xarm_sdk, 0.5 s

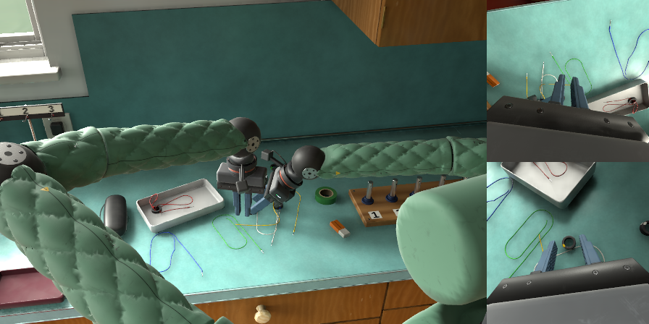R 818 58 31, 31 59 -75, 88 -47 0, 44. L 701 126 118, -1 0 -100, 48 88 0, 13. Camera -200 372 889, 80 -22 -56, -28 -96 -2
right.set_servo_cartesian([817.7, 57.5, 30.6, -179.8, -41.7, 61.6])
right.set_gripper_position(338)
left.set_servo_cartesian([700.7, 126.3, 117.6, -179.9, -0.3, 151.6])
left.set_gripper_position(99)

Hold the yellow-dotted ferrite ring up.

right.set_servo_cartesian([822.0, 65.2, 17.3, -179.9, -41.7, 61.5])
left.set_servo_cartesian([700.6, 126.4, 117.4, -179.9, -0.3, 151.7])
